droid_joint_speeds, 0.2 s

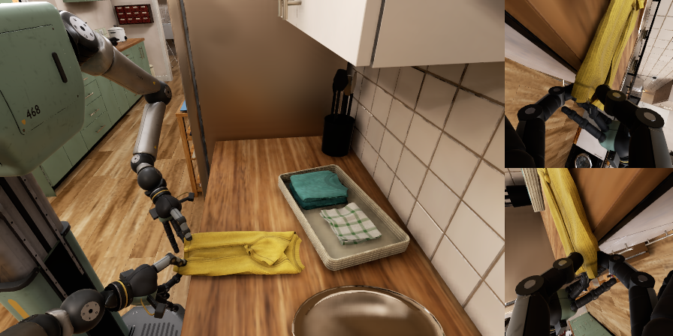R joints 35 54 -123 114 47 -9 -146, 321 -78 923, 59 68 -44, -28 -33 -90, 11, tips 0 -16 145, 23 103 129, 0 13 147, -23 98 133. L joints 30 49 -114 115 41 -14 -148, 322 29 923, 56 -70 -45, 29 -34 89, 16, tips 0 17 145, 23 -103 129, 0 -17 146, -23 -103 129. Torso joints 921. Base. Camera 524 -529 1524, 0 84 -55, 100 -3 -4

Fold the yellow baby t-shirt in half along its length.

[-0.03, -0.01, 0.00, -0.03, 0.02, 0.03, 0.00, 1.00, 0.000, 0.016, 0.000, 0.000, 0.000, 0.000, 0.000, -0.016, 0.000, 0.000, 0.000, 0.000, -0.02, 0.00, 0.00, -0.03, 0.01, 0.03, 0.01, 0.94, 0.000, -0.013, 0.000, 0.000, 0.000, 0.000, 0.000, 0.011, 0.000, 0.000, 0.000, 0.000, 0.000, 0.000, 0.000, 0.00]
